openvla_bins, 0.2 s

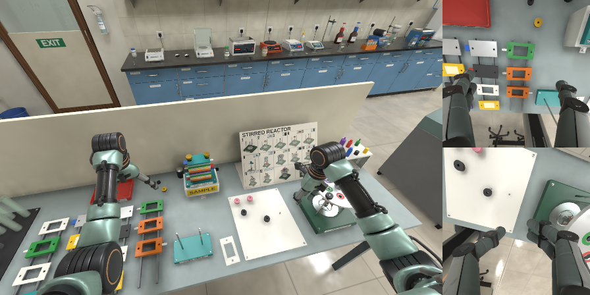R 315 194 697, 0 74 68, 85 -36 39, 34, tips 0 -26 145, 12 25 147, -12 25 147. L -331 164 699, 0 74 68, 98 -15 16, 126, tips 0 75 145, 12 -74 147, -12 -74 147. Base. Head -12 42. Camera 795, 0 -74 -67

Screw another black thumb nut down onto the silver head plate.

114 139 138 126 78 83 69 128 128 128 128 128 128 128 128 128 128 128 128 128 128 128 255 128 128 128 128 128 128 128 128 128 128 128 128 128 128
